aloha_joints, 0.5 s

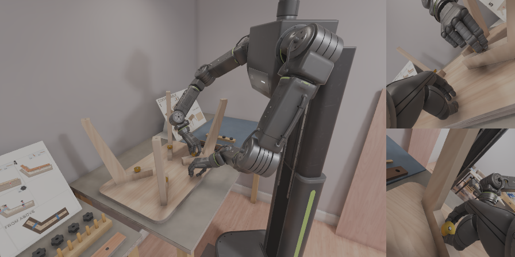R joints 54 43 -102 82 107 -62 -115, 331 -204 69, 0 0 -100, -78 62 0, 19, tips 6 23 103, 19 54 105, 6 56 105, -8 36 47, -18 35 43. L joints 24 12 -99 82 -39 -64 102, 336 -78 31, 33 -10 -94, -90 28 -35, 10, tips 13 -29 102, 17 -52 106, 3 -52 105, -11 -52 102, -23 -54 92. Torso joints 896. Base. Camera 394 726 605, -6 -92 -39, -100 7 -1
[0.424, 0.215, -1.734, 1.424, -0.683, -1.110, 1.781, 0.13, 0.013, -0.029, 0.102, 0.017, -0.052, 0.106, 0.003, -0.052, 0.105, -0.011, -0.052, 0.102, -0.023, -0.054, 0.092, 0.944, 0.757, -1.775, 1.436, 1.869, -1.080, -2.006, 0.24, 0.006, 0.023, 0.103, 0.019, 0.054, 0.105, 0.006, 0.056, 0.105, -0.008, 0.036, 0.047, -0.018, 0.035, 0.043, 0.896, 0.000, 0.000, 0.000]

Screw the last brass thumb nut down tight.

[0.418, 0.208, -1.739, 1.394, -0.691, -1.099, 1.796, 0.47, 0.014, -0.002, 0.105, 0.017, -0.052, 0.106, 0.003, -0.052, 0.106, -0.011, -0.052, 0.102, -0.023, -0.054, 0.092, 0.941, 0.764, -1.769, 1.444, 1.870, -1.072, -1.992, 0.06, 0.024, 0.066, 0.076, 0.017, 0.031, 0.094, 0.004, 0.033, 0.094, -0.009, 0.036, 0.047, -0.018, 0.035, 0.043, 0.895, 0.000, 0.000, 0.000]
